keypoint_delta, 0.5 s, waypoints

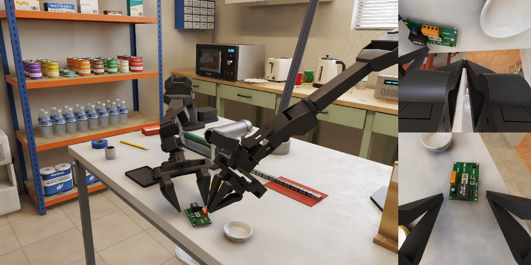R -11 392 649, 30 74 -61, -90 0 -44, 66. L 31 350 572, -64 70 -31, 45 2 -89, 3. Camera 1256, 1 31 95, 100 -2 0

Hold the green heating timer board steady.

R501503498493499497508499504 L500500500498499504502500496
